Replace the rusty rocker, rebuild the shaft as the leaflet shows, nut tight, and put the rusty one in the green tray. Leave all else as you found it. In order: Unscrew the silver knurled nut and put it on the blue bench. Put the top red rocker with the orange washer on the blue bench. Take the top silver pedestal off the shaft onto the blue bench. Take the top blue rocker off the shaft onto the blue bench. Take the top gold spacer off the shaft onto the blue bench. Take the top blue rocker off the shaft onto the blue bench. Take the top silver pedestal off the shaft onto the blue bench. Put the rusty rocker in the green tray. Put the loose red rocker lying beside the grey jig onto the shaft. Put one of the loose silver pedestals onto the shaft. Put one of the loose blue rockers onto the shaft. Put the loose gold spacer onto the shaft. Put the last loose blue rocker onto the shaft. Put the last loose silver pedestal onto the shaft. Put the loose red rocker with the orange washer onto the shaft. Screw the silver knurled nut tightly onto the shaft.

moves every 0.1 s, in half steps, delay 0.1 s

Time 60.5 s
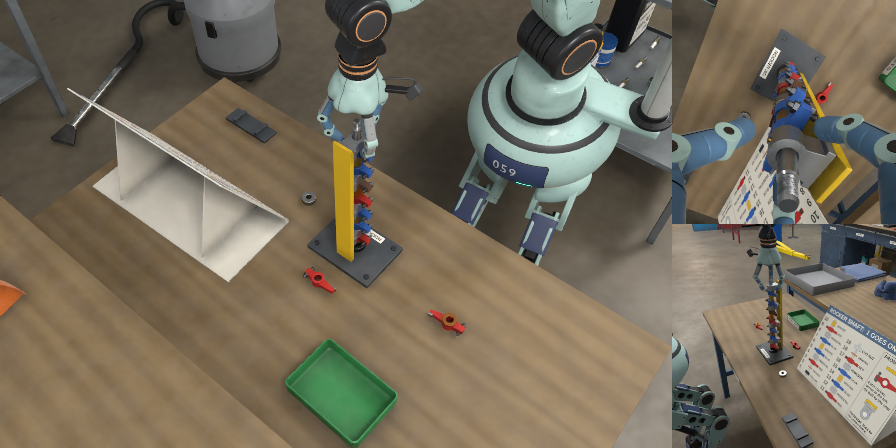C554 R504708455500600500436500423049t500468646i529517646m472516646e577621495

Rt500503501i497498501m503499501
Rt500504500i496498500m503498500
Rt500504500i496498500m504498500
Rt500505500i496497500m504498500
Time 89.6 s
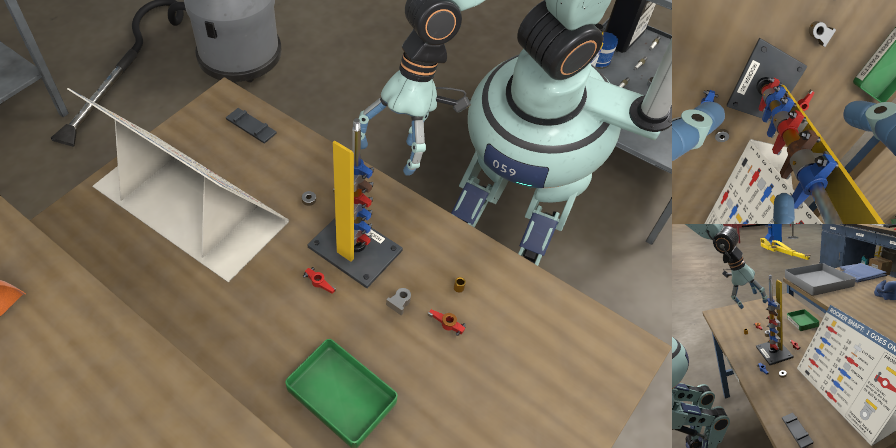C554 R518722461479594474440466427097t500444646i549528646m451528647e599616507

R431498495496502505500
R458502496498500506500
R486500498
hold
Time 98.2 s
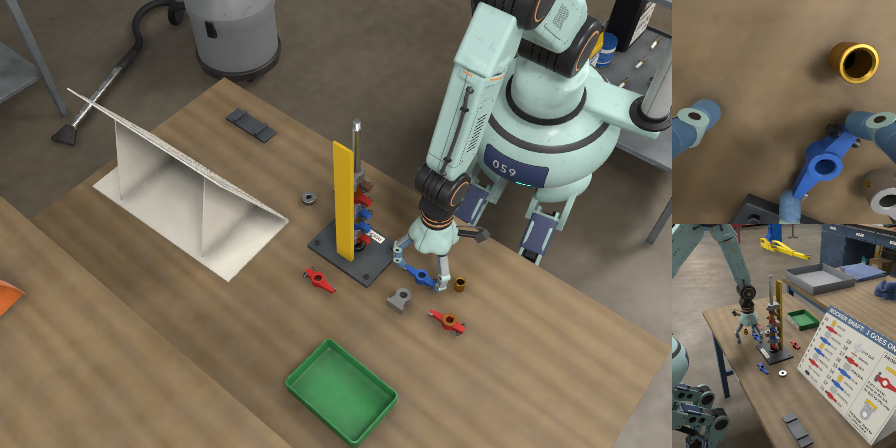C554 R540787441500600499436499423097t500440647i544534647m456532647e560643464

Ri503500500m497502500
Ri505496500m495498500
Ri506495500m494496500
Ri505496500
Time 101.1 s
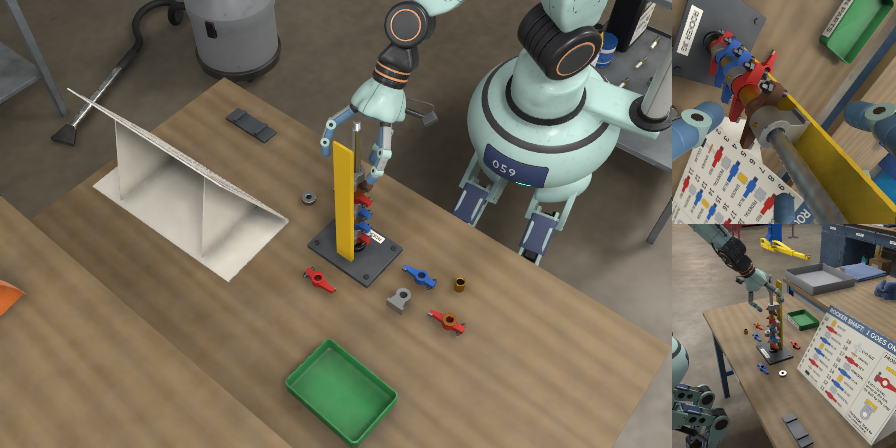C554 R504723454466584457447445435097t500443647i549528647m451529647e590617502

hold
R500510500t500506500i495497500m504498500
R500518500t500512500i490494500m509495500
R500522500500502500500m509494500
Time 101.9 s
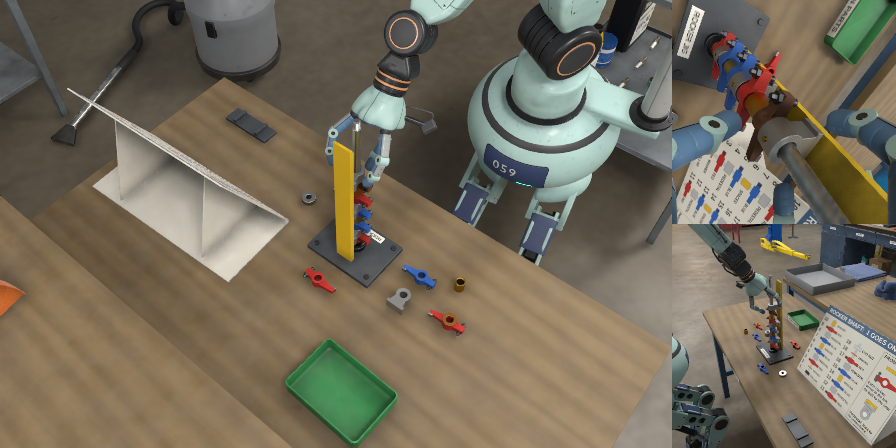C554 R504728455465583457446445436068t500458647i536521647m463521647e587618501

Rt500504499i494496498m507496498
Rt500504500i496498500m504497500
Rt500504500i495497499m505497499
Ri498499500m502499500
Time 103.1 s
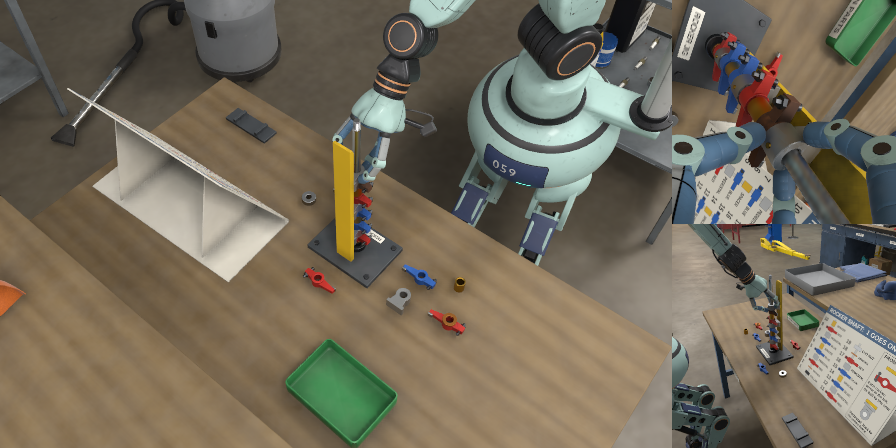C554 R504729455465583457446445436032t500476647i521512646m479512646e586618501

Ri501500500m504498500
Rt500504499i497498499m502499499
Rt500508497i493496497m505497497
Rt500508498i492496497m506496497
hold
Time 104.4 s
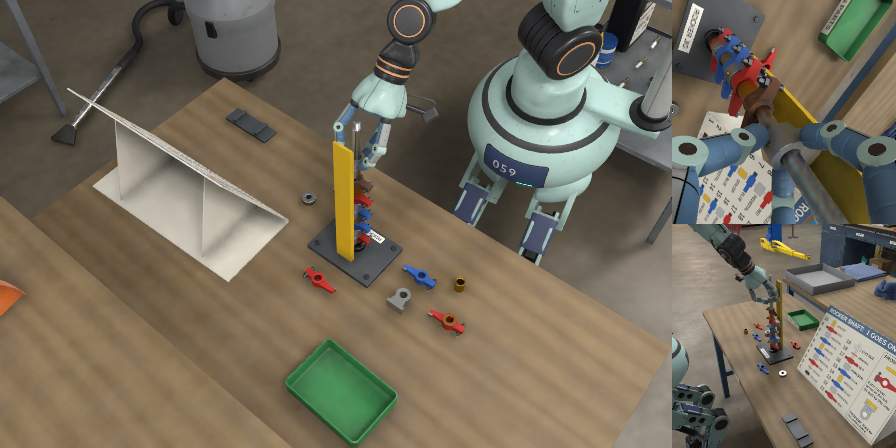C554 R504720455466585459446447435027t500478647i519511646m481510646e592617503

R496460494521500481500i491496496
R496466494526500478500m511497496
R497466497527500476500
R495466496527500476500t500508497i492498497m510498496
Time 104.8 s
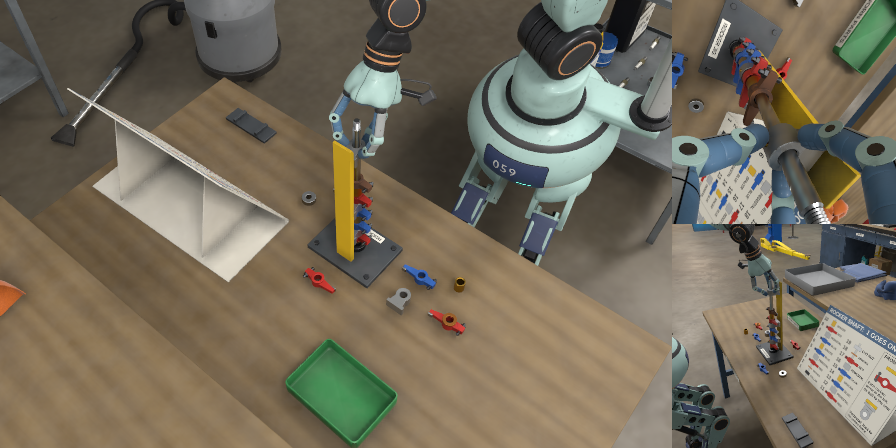C554 R504712455478594474440466427027t500478647i518510646m481510646e591617503

R495468496529500477500i491498497m511497496
R495470496529500477500
R495470496527500476500
R497468497520500482500t500503498i489497495m512497495
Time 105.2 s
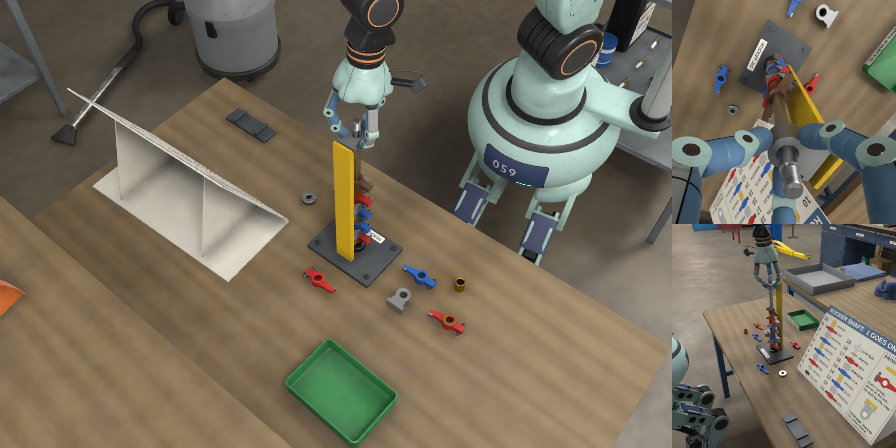C554 R504705455495600494436492423025t500482645i519510646m481511646e582619498

R499466497513500490500
R500458500503500497500
R500454500497500501500t500503499i490499496m510498496
R500450500497500503500t500501500i491499497m508499497
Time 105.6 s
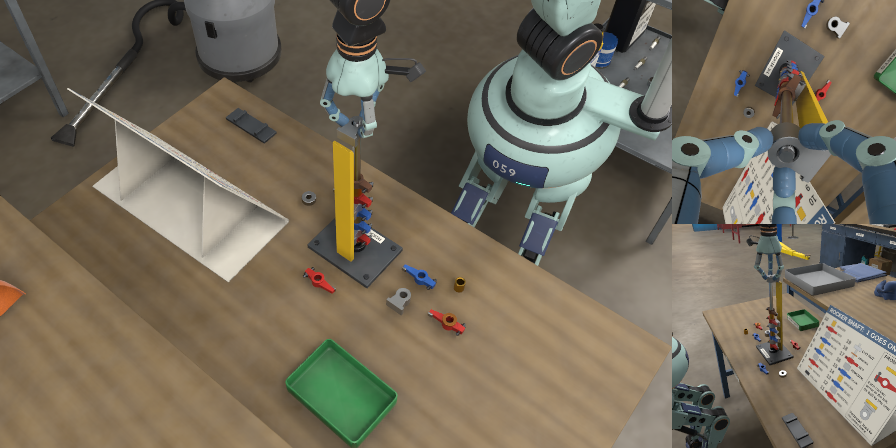C554 R504697455501600501436501423024t500482645i519510646m481511646e578621495

R500454500i490499496m509498496
R500472500t500502500i488498496m512497495
R500490500m513496495
Rm512497495
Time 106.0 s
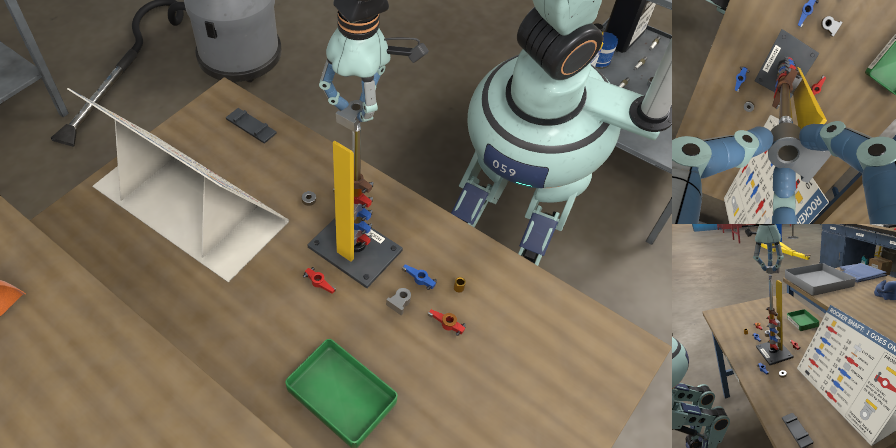C554 R504689455500600500436500423025t500482645i519511646m481511646e580620497

Rm511498496
R497498503
R482490518
R465484538
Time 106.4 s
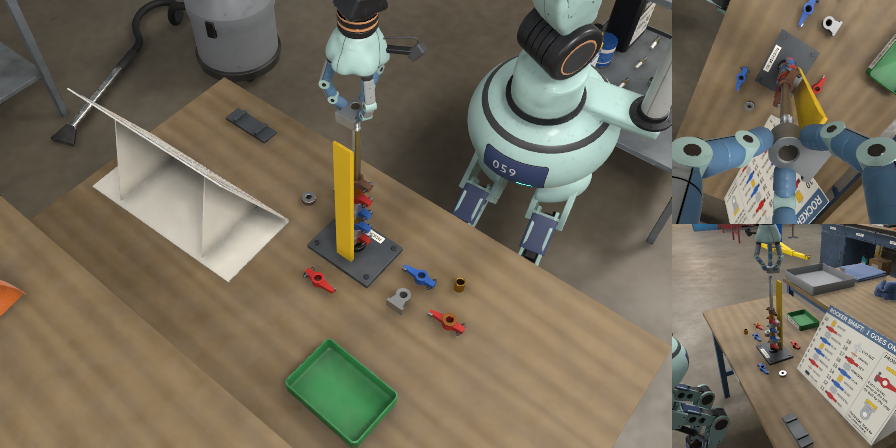C554 R503689455500600500436500423025t500482646i519511646m481512646e580620497

R446494558
R434510570t499501499
R434536570
R441560564
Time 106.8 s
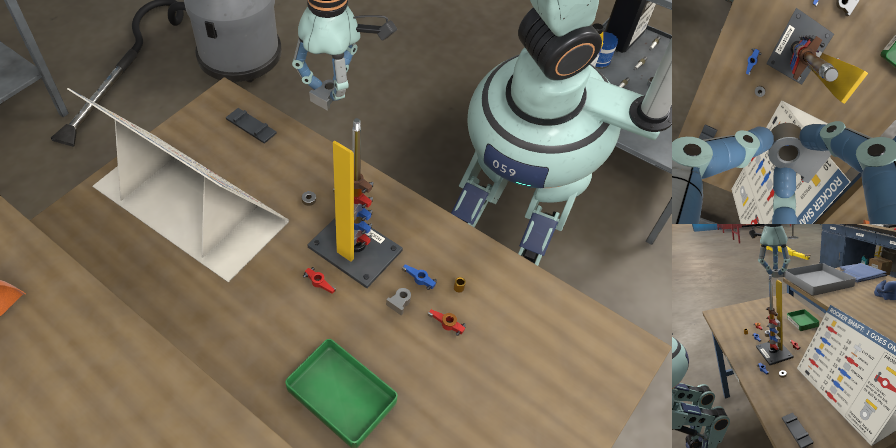C554 R491689468500600500436500423025t500482645i519511646m481512646e574622497

R455580551
R464592541
R468596536
R470598535
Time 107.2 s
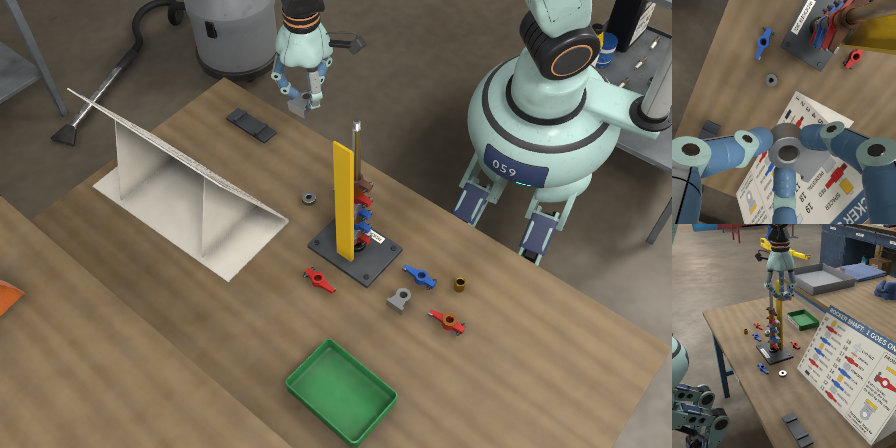C554 R482707479500600500436500423025t500482645i518511646m481512646e565625497

R470600535t499501500
R471598534t499501500m512498495
R470598535t499501500
R468598535
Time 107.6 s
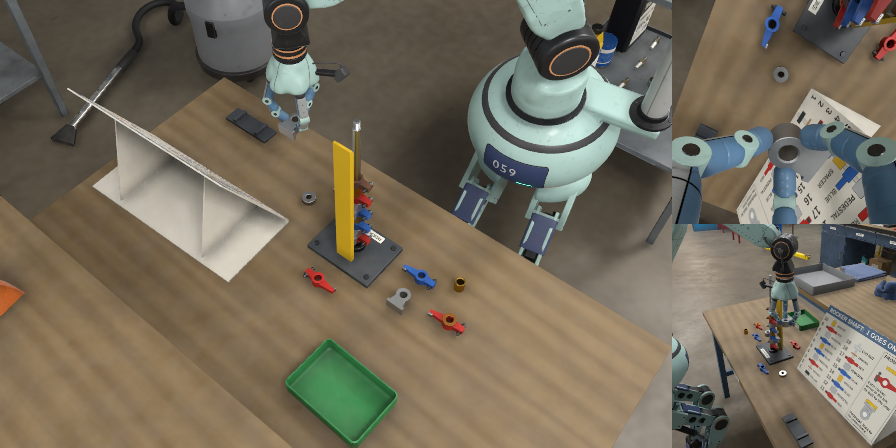C554 R475728486500600500436500423025t500482645i519511646m481512646e555630497

R471596534t499501500i489498496
R470598535t499501500
R470594535t499501500
R470598535t499501499
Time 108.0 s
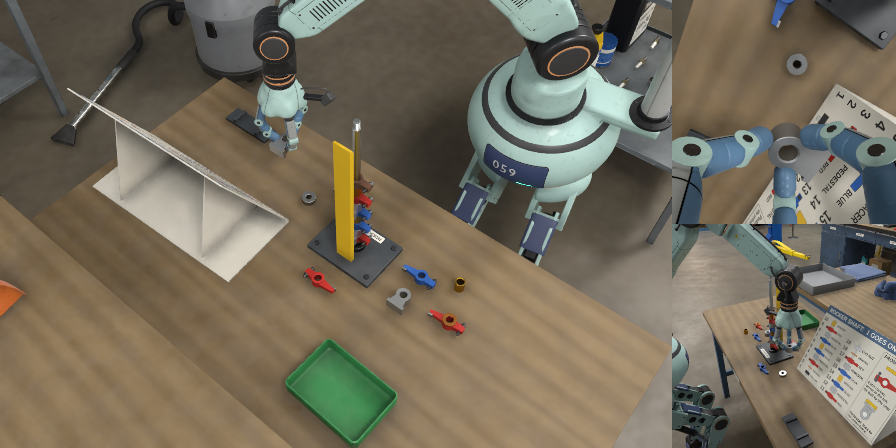C554 R468749494501600500436500423025t500482646i519511646m481512646e542639498

R472596532t499501499
R477594525t499501499
R484588517t499501500m511498496
R491580511t499501500
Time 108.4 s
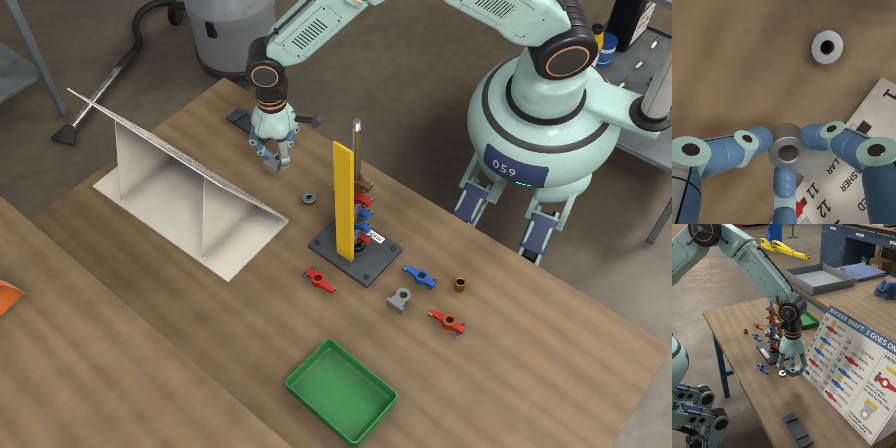C554 R462770500501600500436500423025t500482645i519511646m481512646e530651500

R497566507t499501500i489497495
R499552502
R500532500
R500518500i489498496
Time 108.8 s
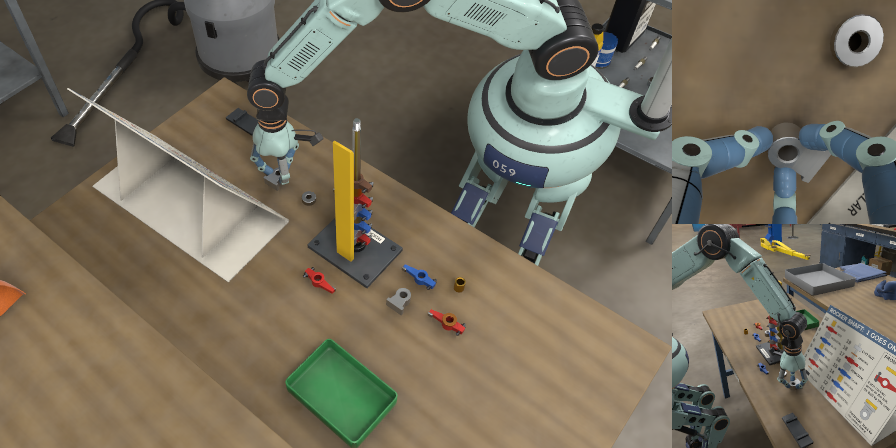C554 R461784501500600500436500423025t500482646i519511646m481512646e523660501

R500508500
Rt499501499
Rt499501499
Rt499501499
Ri492499497m508499497
Ri497500499m503500499
Rt500499500i501501500m499501500
Rt500497500i503502500m497502500
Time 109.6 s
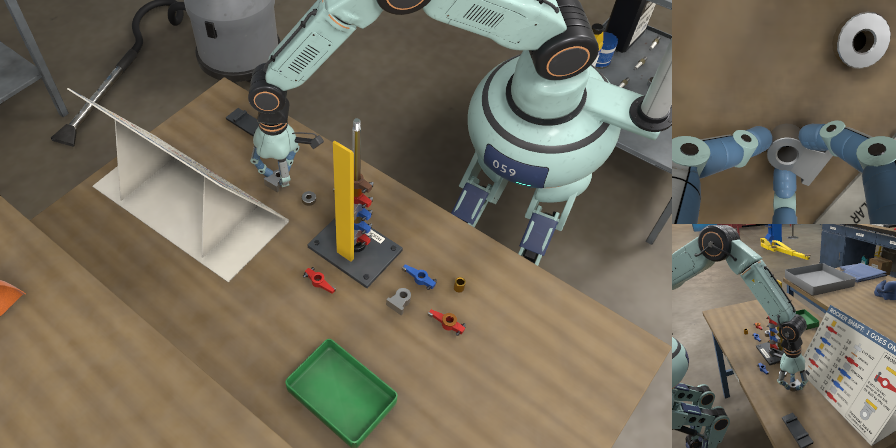C554 R461785501500600500436500423025t500481645i519511646m481512646e522661501

Rt500494500i504502500m496502500
Rt500481501i515509500m485508500
R500494500t500471501i524514500m476513500
R501470498t500470501i525515500m475514500
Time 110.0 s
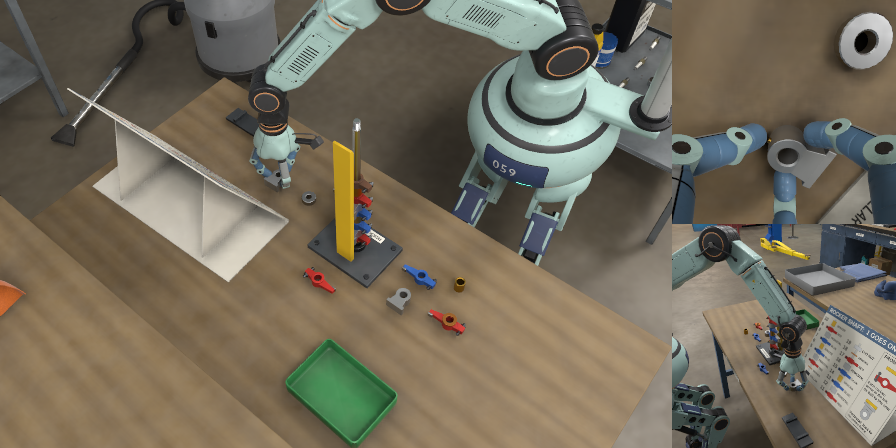C554 R461785501500600500436500423039t500474646i524514646m476515646e522661501

R506444496i517510500
R522428489497500503500m491505500
R541424480494500504500t500497500
R557424472491500505500
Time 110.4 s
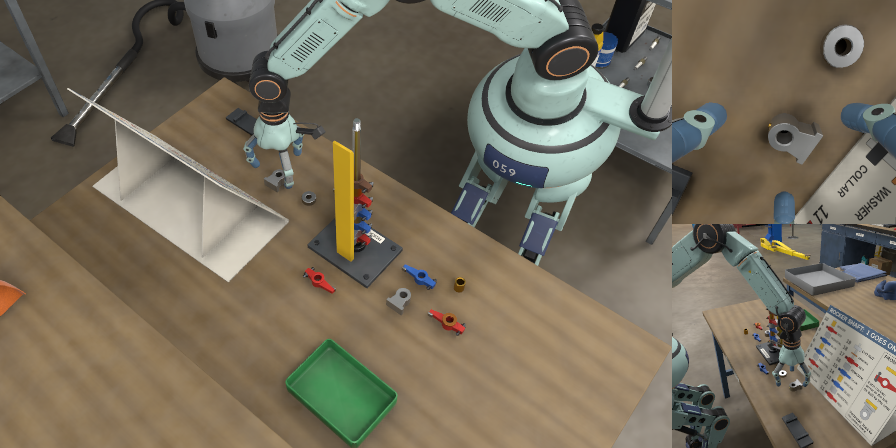C554 R463775500499600499436498423095t500444647i548528646m452528646e527653500

R566430466491500507500
R571432464490500509500
R571434464488500508500
R572432462488500508500
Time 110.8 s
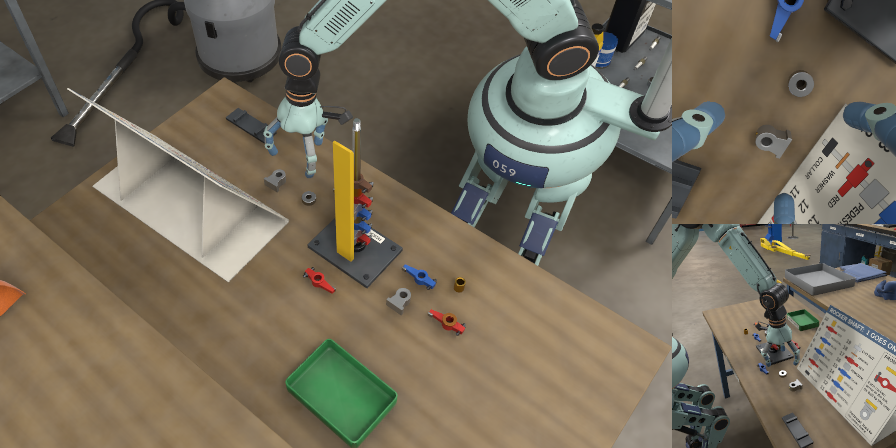C554 R477759493492599492437489423097t500444647i549528646m451529647e544637499

R571434464491500507500
R571434464489500506500
R570434462489500506500
R565440458489500506500
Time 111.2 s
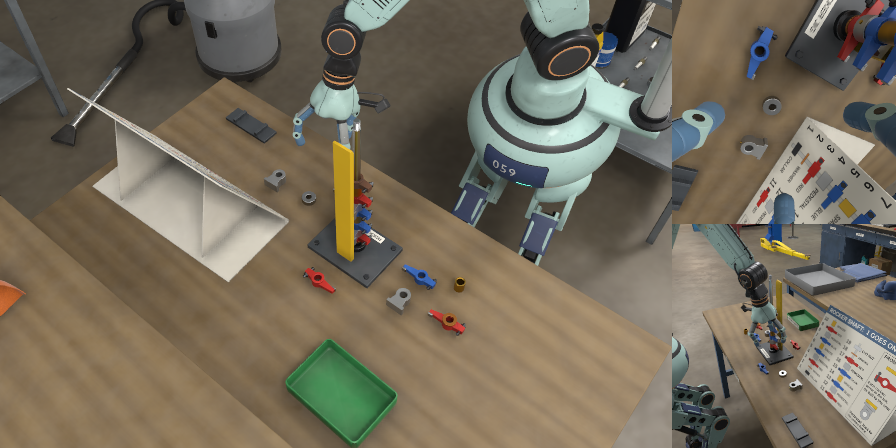C554 R492745485486598484438478425097t500444647i549528646m451529647e565625499

R561444447488500508500
R544458436488500508500
R529470423489498506500
R512486423491498505500
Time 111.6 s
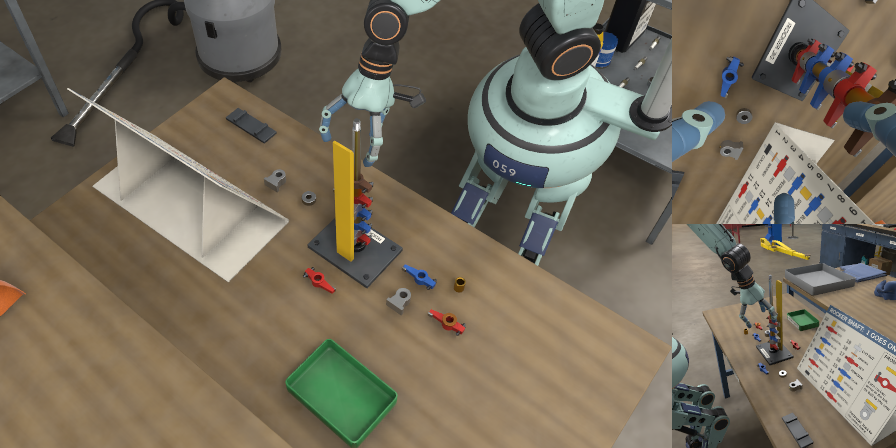C554 R505733473479595476439468427097t500444647i549528646m451529647e584618501

R501496429493500506500
R496500457
R498500484
hold
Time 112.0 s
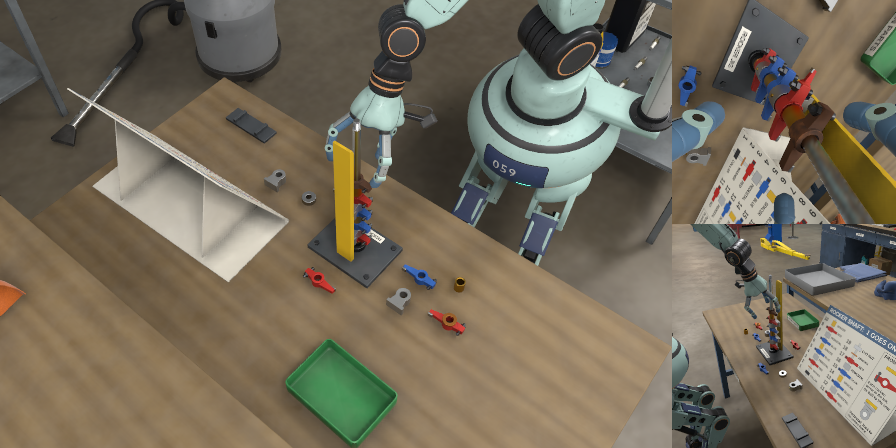C554 R507731460476593472441463429097t500444647i549528646m451529647e585618500

hold
R499514502498500499500t500501500i499499500m501499500
R499526502t500505500i494496500m506497500
R499528502t500501500i499499500m500499500
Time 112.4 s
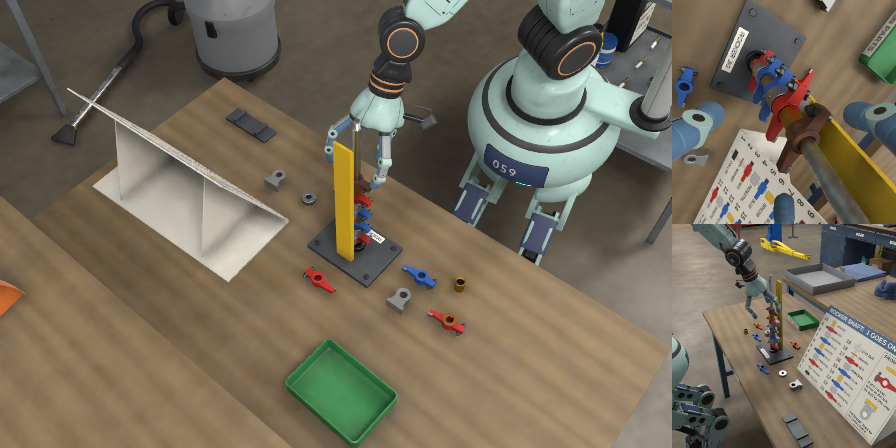C554 R507732460476593471441462429097t500444647i549528646m451529647e584618500

R500524500t500504500i495497500m504497500
R502514501t500499500i502501500m499500500
hold
R500500500
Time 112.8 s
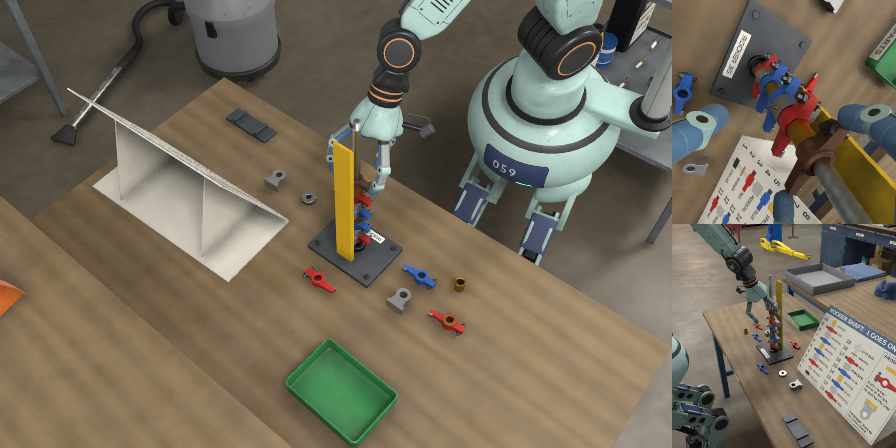C554 R506737460476593471441462429089t500447647i545526646m454526647e581619498

Ri501501500m499501500
Rt500505500i495498500m504498500
hold
Rm504498500
Rt500501500i499499500m501500500
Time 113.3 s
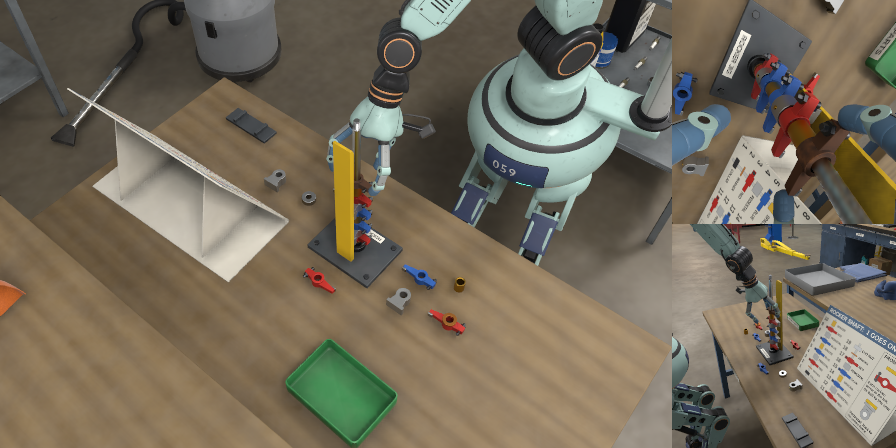C554 R507737460476593471441462429086t500449647i545526646m456525647e581619498

Rt500503500i494496500m505497500
Rt500507499i490494499m510494499
Rt500508499i488493499m512493499
hold
Rt500497501i497500500m502501500
